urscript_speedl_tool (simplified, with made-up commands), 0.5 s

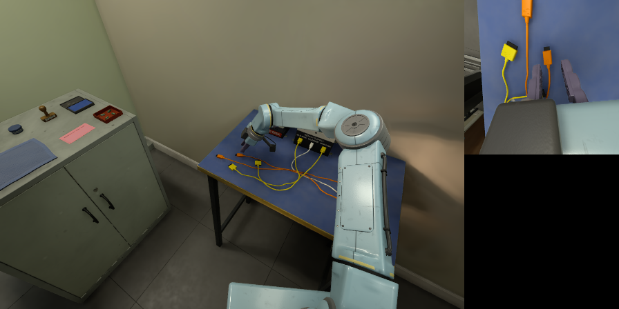R 46 624 647, -45 89 5, 12 0 99, 28. Base. Camera 679, 0 71 70, 100 0 0

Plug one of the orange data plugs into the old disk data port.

speedl(in_tool([-0.005, -0.001, 0.016, 0.02, 0.00, -0.03]), a=5)
rq_move(153)
set_base([0.000, 0.000, 0.000])
